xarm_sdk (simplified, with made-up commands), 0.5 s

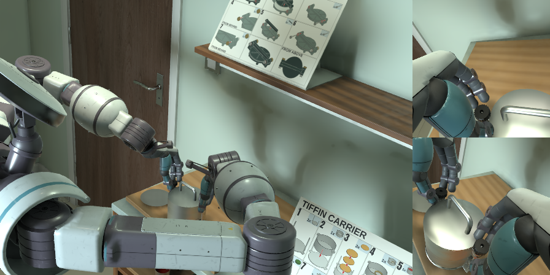R 687 -15 993, -16 18 -97, 79 61 -2, 32, tips 21 32 153, 33 85 154, 9 84 154. L 681 143 994, 13 -23 -96, -84 -54 2, 33, tips 21 -31 153, 34 -84 155, 9 -85 154. Base. Camera -379 -1217 2075, 58 66 -47, 77 -63 7
right.set_servo_cartesian([686.6, -14.7, 993.4, -179.0, -14.1, 127.6])
right.set_gripper_position(229)
right.move_thumb(20.8, 32.0, 153.1)
right.move_index(33.3, 84.6, 154.2)
right.move_middle(8.8, 84.1, 154.4)
left.set_servo_cartesian([680.8, 143.1, 994.4, 179.0, -15.6, -57.0])
left.set_gripper_position(237)
left.move_thumb(21.4, -31.2, 153.0)
left.move_index(34.1, -84.3, 154.6)
left.move_middle(9.4, -85.1, 154.1)
base.move(0.0, 0.0, 0.0)

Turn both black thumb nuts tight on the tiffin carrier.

right.set_servo_cartesian([687.9, -14.0, 994.8, -179.6, -14.7, 138.4])
right.set_gripper_position(232)
right.move_thumb(21.7, 31.0, 153.1)
right.move_index(33.3, 84.2, 154.0)
right.move_middle(8.8, 84.2, 154.4)
left.set_servo_cartesian([680.6, 141.2, 994.3, 179.6, -14.8, -38.5])
left.move_thumb(21.3, -31.2, 153.1)
left.move_index(34.1, -84.1, 154.7)
left.move_middle(9.4, -84.4, 154.1)
